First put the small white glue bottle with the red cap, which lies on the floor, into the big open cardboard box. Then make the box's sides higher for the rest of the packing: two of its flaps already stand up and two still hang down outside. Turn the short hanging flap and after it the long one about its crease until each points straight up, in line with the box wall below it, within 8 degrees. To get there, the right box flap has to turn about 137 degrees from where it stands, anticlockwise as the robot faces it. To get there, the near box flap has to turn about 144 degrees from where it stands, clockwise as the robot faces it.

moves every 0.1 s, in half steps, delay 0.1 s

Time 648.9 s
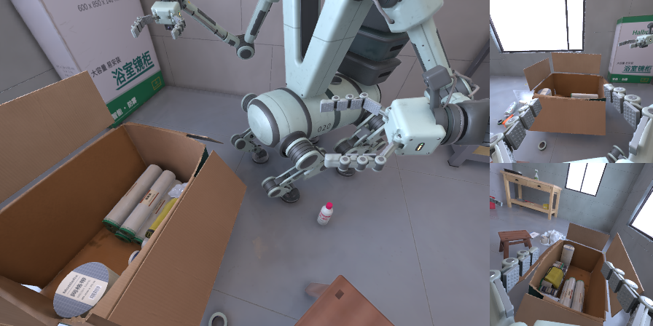C545 R428547438487522403401497513116e498586525 L531558328403517517514482597116e634575385

hold
L509514505
L522536514497498496500
L538558523497496494500
L548574528497496494464
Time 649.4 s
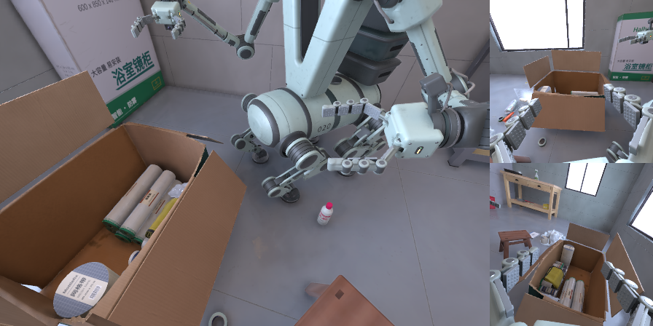C545 R428547438487522403401497513116e498586525 L536565331403520515512483598116e635575393

L552584530495496493500
L554588534495496493500
L554588534495496493500
L554588534496496491500
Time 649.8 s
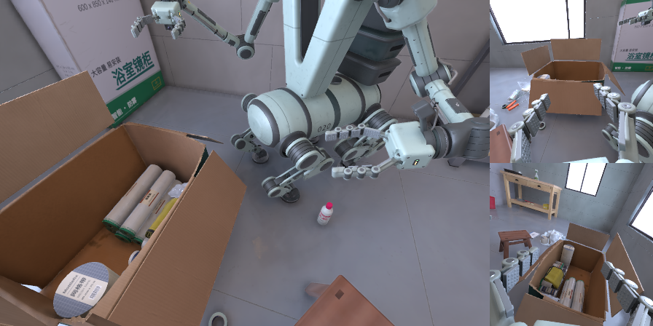C545 R428547438487522403401497513116e498586525 L548584338404525511508487599080e634573412

L554588534496496491500
L555588532496496491500
L555588532496498491500
L554588534496498491500
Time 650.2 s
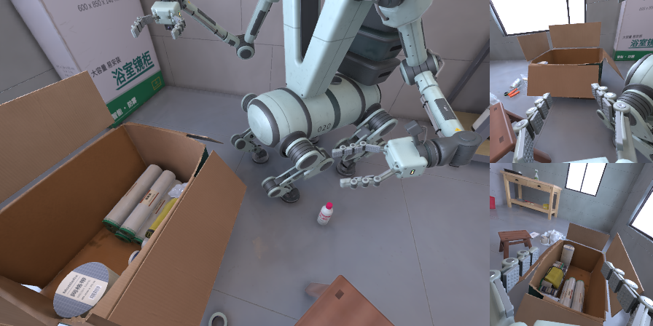C545 R428547438487522403401497513116e498586525 L560603345405531507504490599080e632570424

L554588534496496491500
L554588534498496492500
L555588532499496490500e506484514
L555588532497496489500e513482509
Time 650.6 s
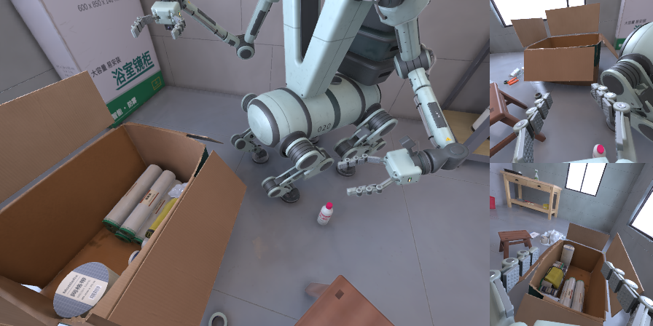C545 R428547438487522403401497513116e498586525 L572623353407536503500492600080e631568430

L555588532496496491500e514486503
L553588533496496491500
L554588531497496489500
L553588533497496489500
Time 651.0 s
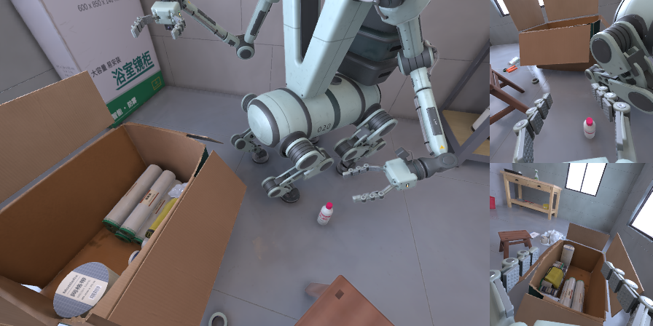C545 R428547438487522403401497513116e497586525 L584642360409542499497496600080e631568430

L553590533497496489500
L550592534496498491500
L543592530498498492500
L534590525498498492500
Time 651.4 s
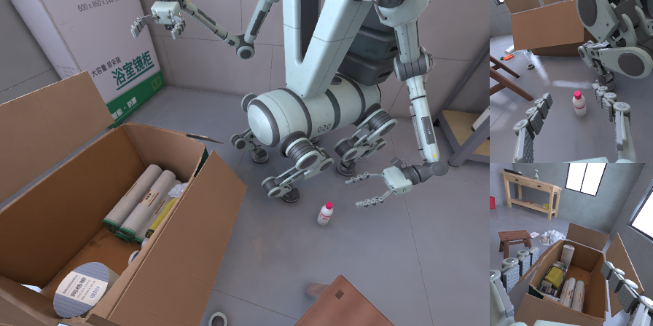C545 R428547438487522403401497513116e497586525 L595662367412546495494499600080e629572426

L519578519498498492500
L501560512
L494538503500500496500
L496516500
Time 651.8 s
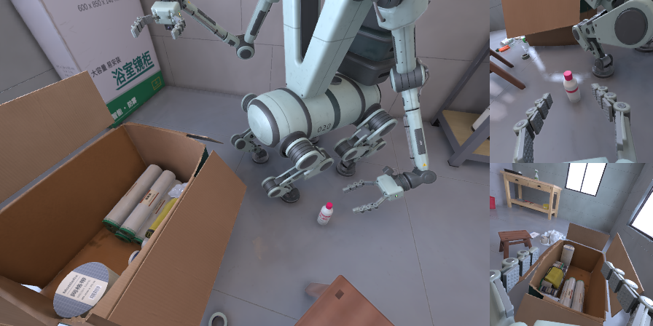C545 R428547438487522403401497513116e497586525 L596676370413549494493500600080e625578420

hold
hold
L497504501
L483522498
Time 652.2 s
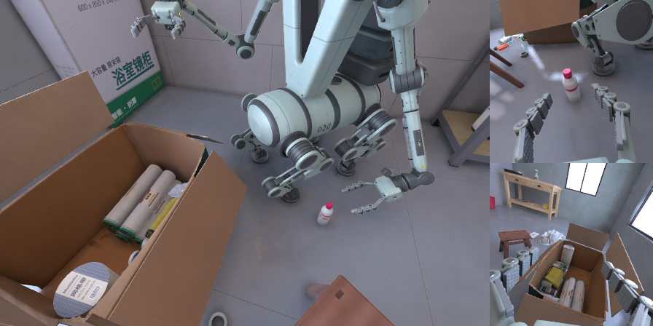C545 R428547438487522403401497513116e497586525 L596676370414550494493500600080e625578420

L467540494
L451556490
L441562491
L440552493
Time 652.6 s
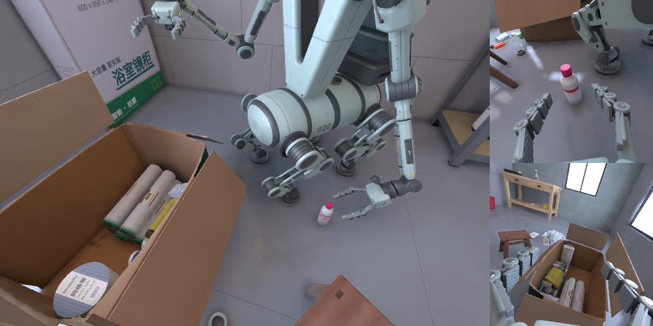C545 R428547438487522403401497513116e497586525 L586687368413549494493500600080e618585412

L451538494501500498477e463524480
L463526496
L473518499
L486508501
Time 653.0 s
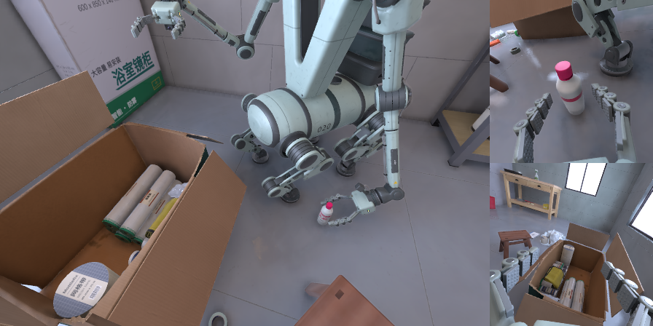C545 R428547438487522403401497513116e497586525 L577694368414550494493500600080e612589409

L494502499
hold
L500500500500500500479
hold
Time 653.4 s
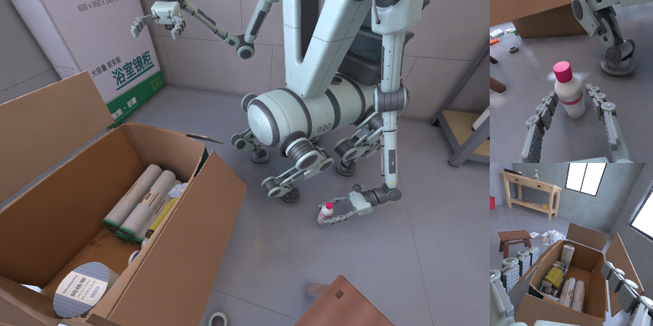C545 R428547438487522403401497513116e497586525 L576694367414550494493500600056e612589409

hold
hold
L500496500
L500482500
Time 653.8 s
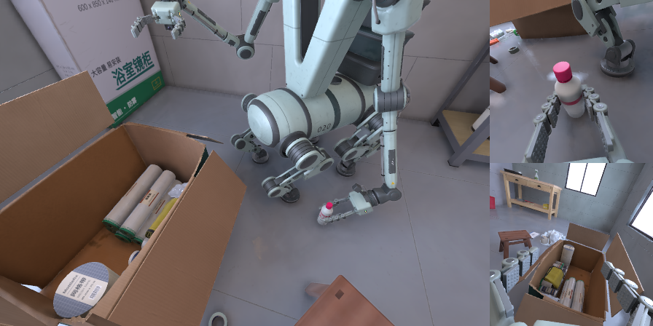C545 R428547438487522403401497513116e497586525 L576694367414550494493500600041e612589409

L496462498
L489442494498500499500
L480426491496502498500
L468418487496502495500e540456556
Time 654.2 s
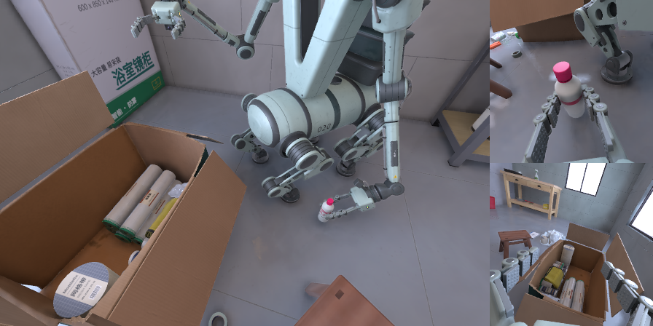C545 R428547438487522403401497513116e497586525 L575684367414551494493500600041e615585417

L457416483496502495500e553448537
L451424485495502497500e544456524
L456438485495502497500e535468512
L473464490e521484502
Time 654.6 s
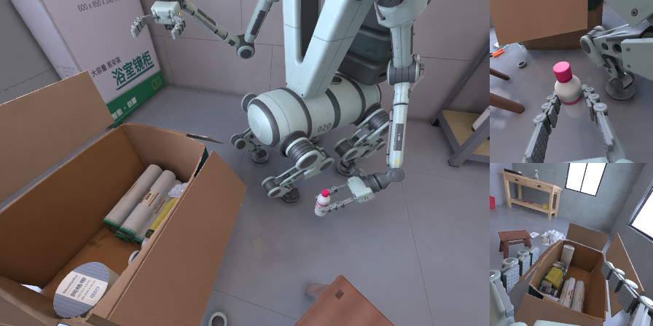C545 R428547438487522403401497513116e498586525 L564666363417555494495504600041e627573427

hold
L500498500
hold
L496496500
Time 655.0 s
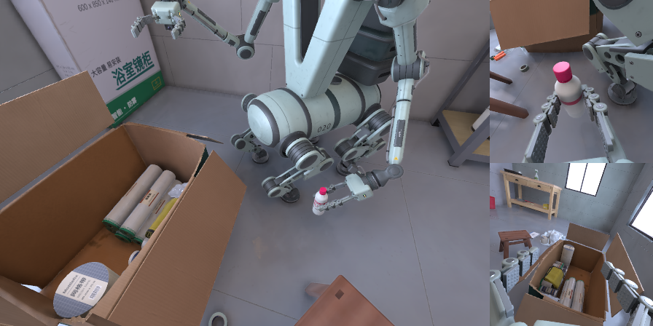C545 R428547438487522403401497513116e497586525 L564665363417555494495505600041e628573427

L476474494498502499500
L455450487496504495500
L438434480493504492500
L426430481493504492500
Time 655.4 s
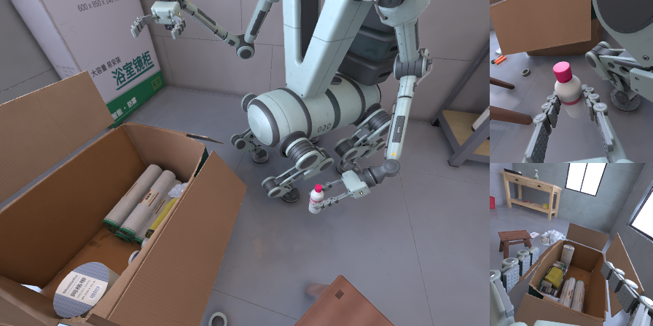C545 R428547438487522403401497513116e497586525 L555656360419558494498508600041e631570428

L421428482493504492500e511496488
L420430484494504490500e501506485
L417432485494504490500e488518484
L414434488495504493500e475530484
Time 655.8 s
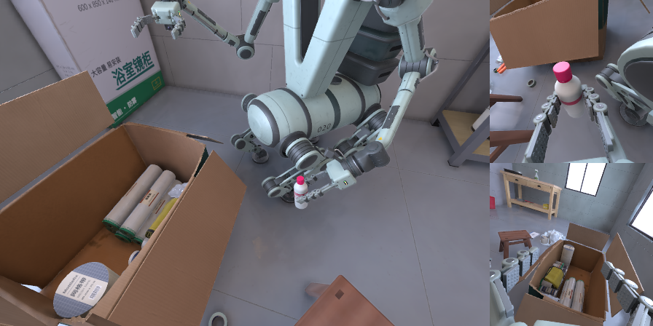C545 R428547438487522403401497513116e497586525 L537640357424564493502513599041e631571425

L413438492495504493500e462540486
L412440494493504492500e449548486
L411442497494504490500e436552484
L409442501496504491500e424554477
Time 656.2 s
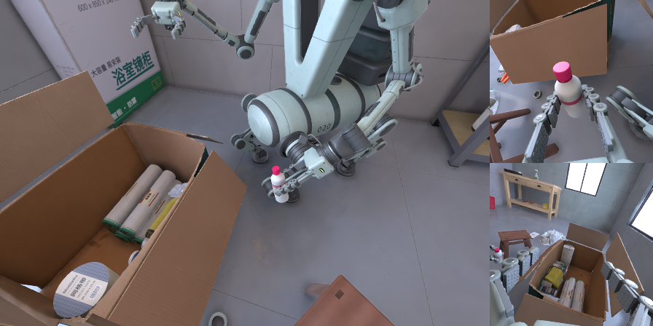C545 R428547438487522403401497513116e497586525 L517627355428569493506517598041e620581421

L410446503496502491500
L409448505494502490500
L405450508494504490500
L407454511496504491500e417540430
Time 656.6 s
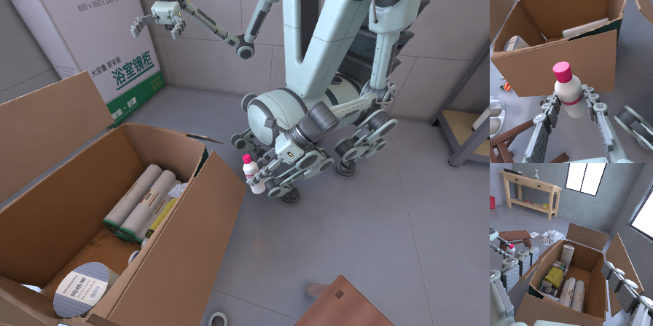C545 R428547438487522403401497513116e497586525 L497616356434575492510520598041e600592414

L421462512498504492500e457528390
L438472510498502495500e494510342
L447478510498502495500e501494326
L444478515498502495500e469484338
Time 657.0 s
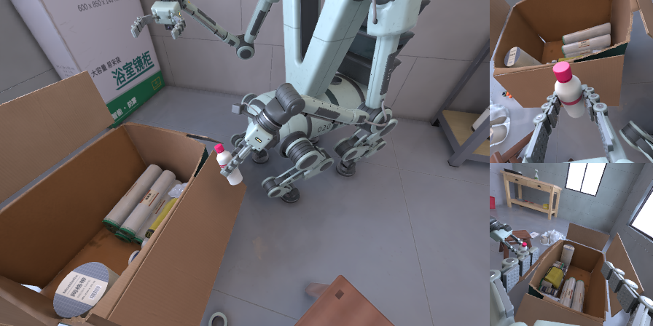C545 R428547438487522403401497513116e497586525 L482609359439578491512521597041e594596384

L424474518498504492500e420480362
L409472521499504490500e382480395
L403472525498504487500e364478431
L401476528498504487500e362474462
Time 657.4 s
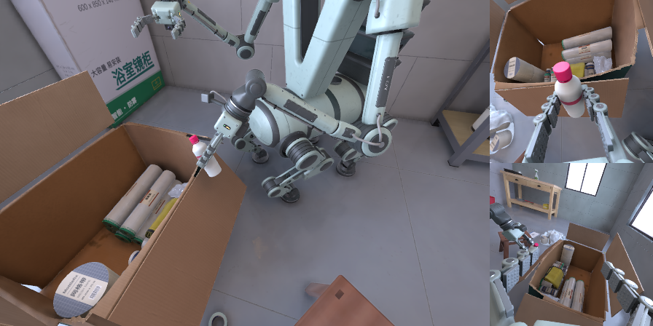C545 R428547438487522403401497513116e497586525 L463603363446583489516523596041e571592361

L399482532499504488500e368462467
L399492536499504488500e372448463
L402502538499504486500e378438466
L409512537500504484500e387434478
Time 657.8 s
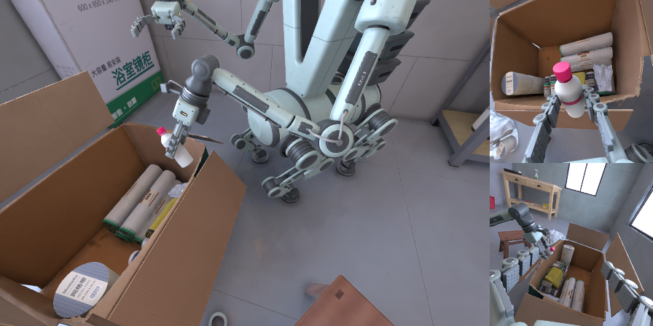C545 R428547438486522403401497513116e498586525 L441601370455589488520523595041e543581354

L426524535500504484500e406440488
L449536536501506485500e429450496
L478552533503506481500e451460498
L500568530503506481500e468470496
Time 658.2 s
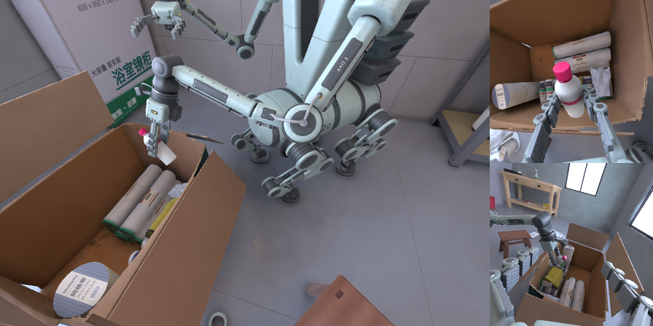C545 R428547438487522403401497513116e498586525 L429609377468594489526520595041e526569352

L516590525504504484500e487492502
L522602519505504487500e503516515
L519608515503504490500
L513606509503502495500
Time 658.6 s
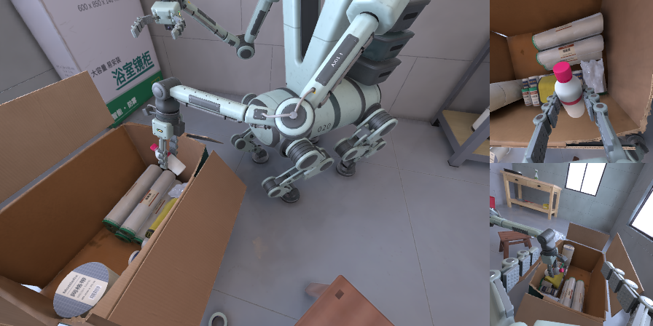C545 R428547438487522403401497513116e498586525 L433630381478597491530516594041e525570355

L509608509502502496500
L503608506502502496500e489506524
L499608506
L497600501
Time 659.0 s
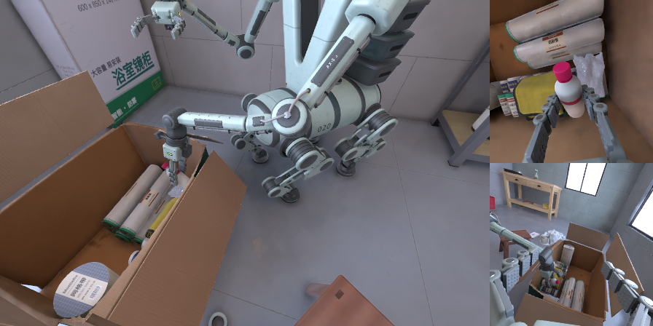C545 R428547438487522403401497513116e498586525 L433654381481598491531514594041e523573361

L500594504
L499576502
L498554504
L497540505500500500511
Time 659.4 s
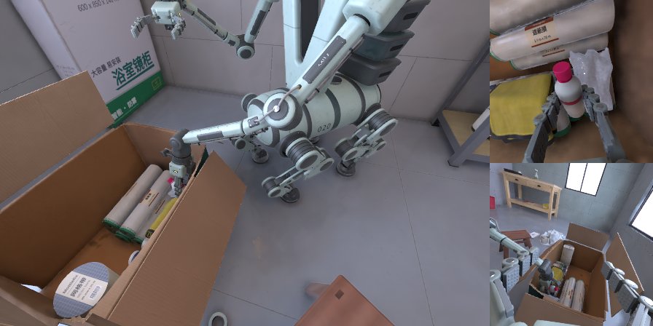C545 R428547438487522403401497513116e498586525 L433671382481598492531514594041e520574371

L495530504
L496522500
L496510498
hold
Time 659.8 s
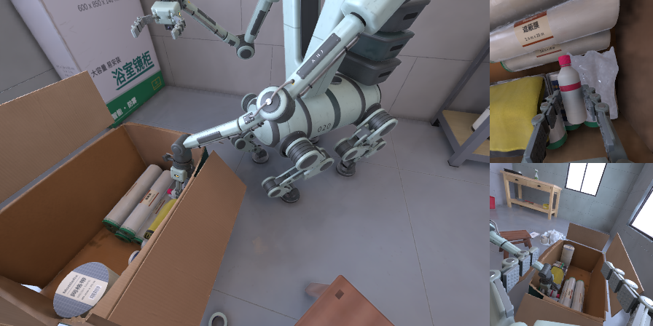C545 R428547438487522403401497513116e498586525 L432675382481598492531514594051e517573376

hold
hold
hold
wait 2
L500474500
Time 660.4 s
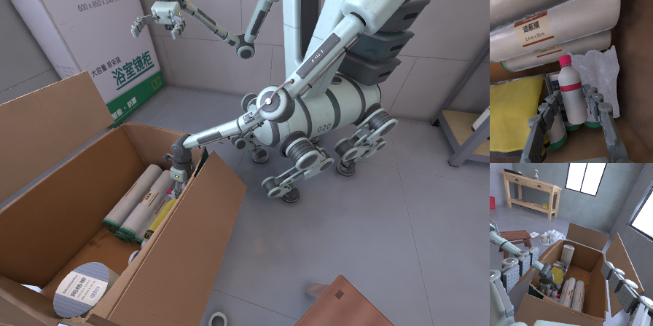C545 R428547438487522403401497513116e498586525 L432675382481598492531514594051e517573376

L503448499
L501432498
L502426501500500500460
L502412501502500501460
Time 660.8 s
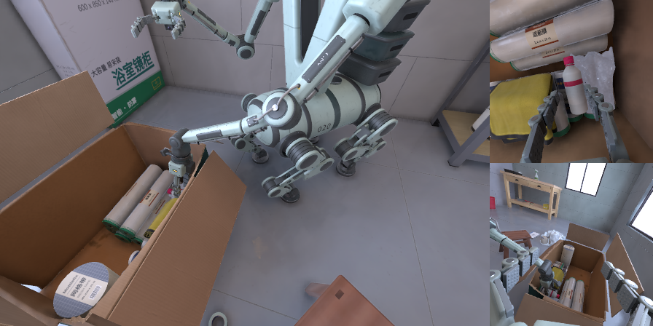C545 R428547438487522403401497513116e498586525 L433664382481598492531514594052e521573365

L503402499501500498460
L502396501
L503394504501500498460
L502396505501500498465
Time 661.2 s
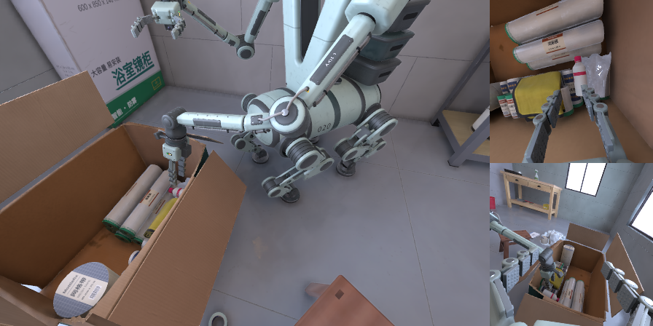C545 R428547438487522403401497513116e498586525 L433643383481598492531514594028e523569355

L502396508502500496500
L501396512
L500400516504502497500
L504414522504504497500
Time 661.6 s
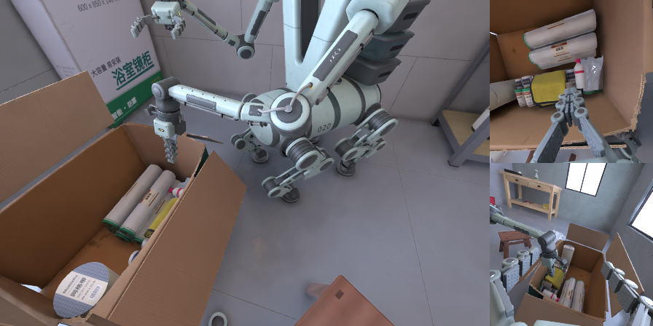C545 R428547438487522403401497513116e498586525 L434620385481598493532513594000e521563350

L510432528504506497500
L525456534504508500500
L542476536504512505500
L563498534503516511500
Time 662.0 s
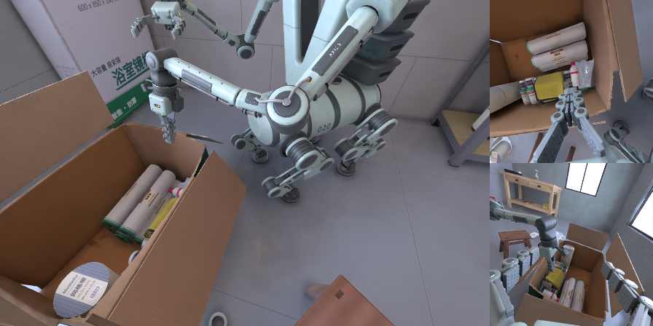C545 R428547438487522403401497513116e498586525 L437607391481598497537510593000e522562348

L581514535504518514500
L589528532507520517500e590540464
L588536531510522519500
L583548531513522518500
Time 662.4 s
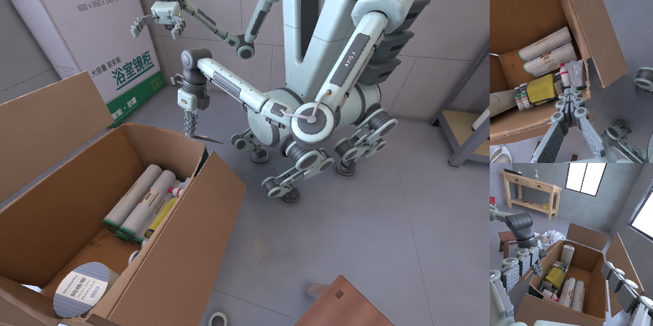C545 R428547438487522403401497513116e498586525 L455611398469595504548512587000e540570340

L575558534515522519500
L563568539517524518500
L550576543521522516500
L533582545524520515500
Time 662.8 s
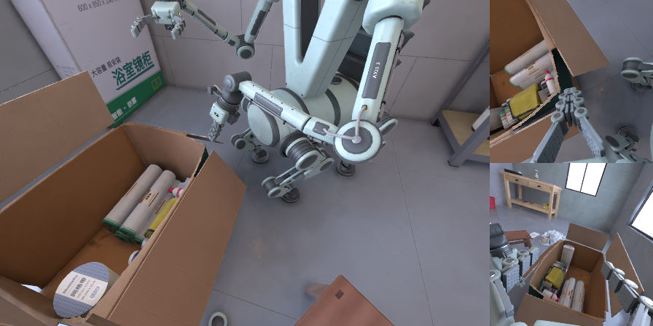C545 R428547438487522403401497513116e498586525 L469622405458589519559511580000e557573336

L520588547525520513500
L507586547524518511500
L500582543521514507500
L494568533514510503500
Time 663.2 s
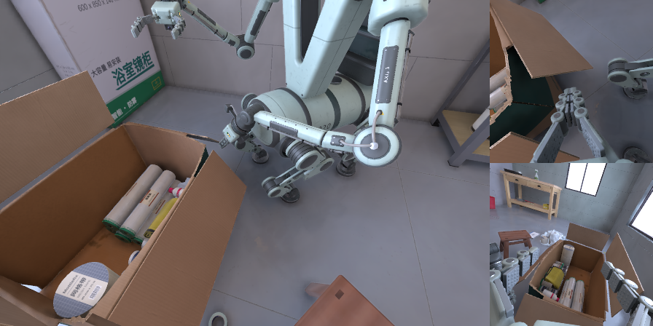C545 R428547438487522403401497513116e498586525 L474643417454578543571503570000e567578339

L490550519508506502500
L493526510
L496510503
hold
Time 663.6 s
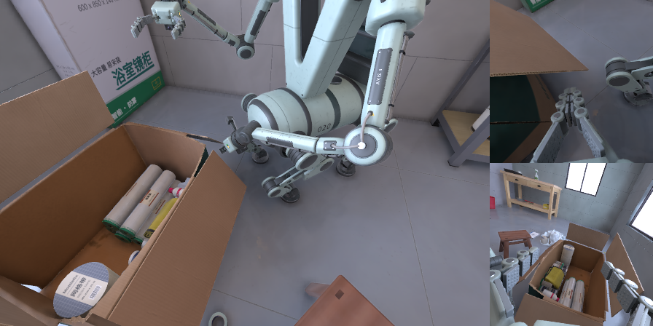C545 R428547438487522403401497513116e498586525 L473652421455575549574500568000e564579341

hold
L490510515
L477520531
L471528537
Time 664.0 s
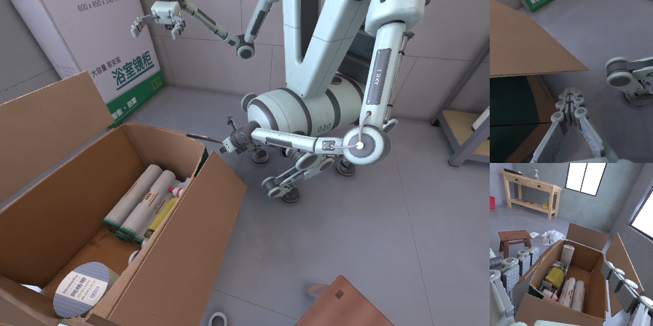C545 R428547438487522403401497513116e498586525 L471654423455575549574500568000e562581345

L469528536e463514535
L475522530e466510529
L479516523e478510524
L488508523
